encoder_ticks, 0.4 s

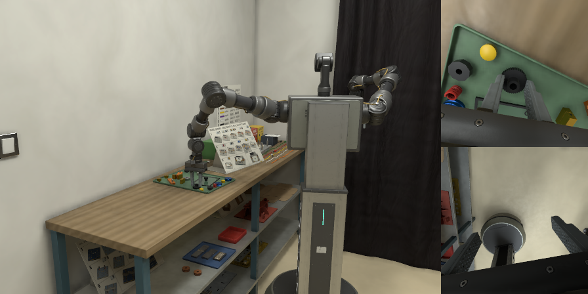R joints 124 27 -125 91 -72 30 149, 568 -274 256, 0 0 -100, 0 -100 0, 110. L joints 63 137 -123 110 -35 3 46, -79 646 27, 0 0 -100, 21 98 0, 32. Torso joints 764. Base. Camera -1887 256 612, 97 14 -20, 14 -99 0
3458,2360,631,3081,1225,2384,3741,110,2764,3607,643,3302,1653,2082,2577,32,764,0,0,2048

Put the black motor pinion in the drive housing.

3458,2360,631,3080,1225,2384,3741,110,2764,3607,643,3301,1653,2082,2577,0,764,0,0,2048
